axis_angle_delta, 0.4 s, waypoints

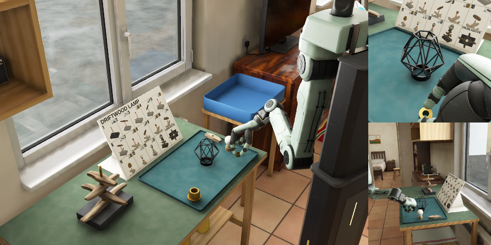R 436 12 63, -28 37 -88, 80 60 0, 5, tips 19 38 148, 21 72 150, 8 52 80, -13 50 71. Base. Camera -765 1050 1196, 72 -45 -53, -53 -85 0

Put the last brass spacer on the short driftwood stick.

position: 0.4 7.0 6.4; rotation: 0.00 0.04 -1.00 5.1; gripper: 0.0; thumb: 0.1 1.5 -0.5; index: 0.2 -1.3 -0.4; middle: 0.0 0.1 -0.3; ring: 0.0 0.1 -0.3
base: 0.0 0.0 0.0
